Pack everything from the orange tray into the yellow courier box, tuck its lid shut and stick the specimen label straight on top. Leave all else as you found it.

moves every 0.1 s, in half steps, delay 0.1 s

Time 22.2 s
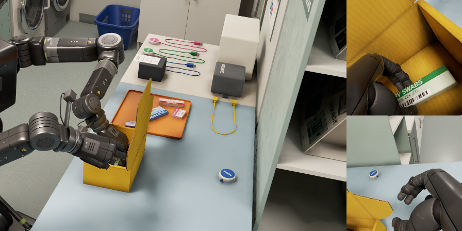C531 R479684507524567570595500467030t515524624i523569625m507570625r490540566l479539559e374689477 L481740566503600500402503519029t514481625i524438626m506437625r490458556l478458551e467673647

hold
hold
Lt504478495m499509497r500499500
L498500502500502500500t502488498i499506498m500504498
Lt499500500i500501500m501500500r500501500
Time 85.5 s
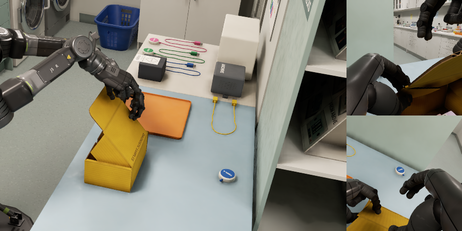C531 R483681575519595524597486481056t515511625i524582625m506583625r490540566l478539560e400662512 L490705586505563422414542529002t514461623i523445624m506442624r489457556l478458551e433700700

R479516509499502496500
R468522512493502489500
R464522511486504480500
R462528511481504475500
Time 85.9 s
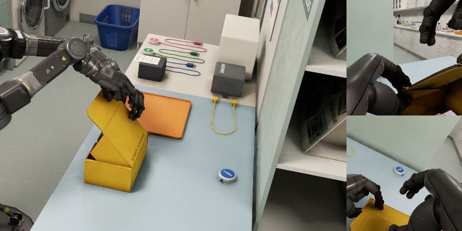C531 R480684577524595521596480480054t515513625i524582625m506583625r490540566l478539560e399663510 L489706586505563423414542529002t514461623i523446623m505442624r489457556l478458551e433700700

R466534510480504471500t499497499 Lt504474488i498508497m500516491
R473542507478504467500t498495499
R481546506478504465500t497493500e504518499
R494544503480506465500t497491500e510520503 Lt506472487i499506498m495514493
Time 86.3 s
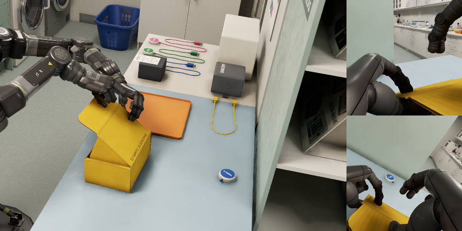C531 R475690578544590507589458481050t517517624i524582625m506583625r490540566l478539560e398665507 L490707586505563423414542529002t512463623i522448623m510443623r489457556l478458551e433701700

R504544501482506467500t496489501
R510546499486504470500t496488501 L494494501500502500500t509472487i500504498m495516492
R510544497489500474500t495485501 L494494501500500498500t513472488i500502499m497518491
R506548497493500479500t496481501 L490498503503500496500t516472488m499517492
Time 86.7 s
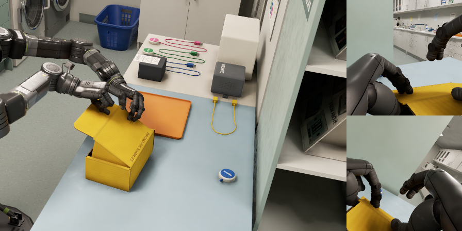C531 R476695578563578497576438483046t516522623i524582625m506583625r490540566l478539560e400668508 L490707586506561421415544529002t504463622i522451622m505440624r489457556l478458551e432702700

R500552498494500483500t496478500 L487504504503498492500t520471488i499504498
R494556501496500487500t496475500 L485508504505498491500
R490554501497500492500t497472500e507530505 L482506502503500490500
R488554500497500496500t498470500 L482508502503500492500t518470487m499518491
